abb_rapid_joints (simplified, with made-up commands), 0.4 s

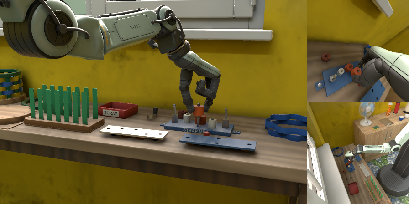R joints 32 20 78 -22 -68 37, 581 -383 72, 0 0 -100, 39 -92 0, 12, tips 19 35 148, 20 79 150, 8 54 76, -13 52 68. Torso joints 698. Camera -351 -340 304, 97 9 -23, 9 -100 0
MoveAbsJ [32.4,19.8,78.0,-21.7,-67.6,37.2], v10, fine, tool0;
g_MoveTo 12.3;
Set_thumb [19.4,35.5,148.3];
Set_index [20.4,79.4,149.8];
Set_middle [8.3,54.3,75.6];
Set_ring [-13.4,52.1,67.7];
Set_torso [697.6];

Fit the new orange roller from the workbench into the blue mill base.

MoveAbsJ [32.4,19.9,72.2,-22.8,-62.1,39.8], v100, fine, tool0;
g_MoveTo 0.0;
Set_thumb [23.4,52.5,143.3];
Set_index [22.7,63.6,145.5];
Set_middle [8.3,53.5,76.1];
Set_ring [-13.3,52.2,67.7];
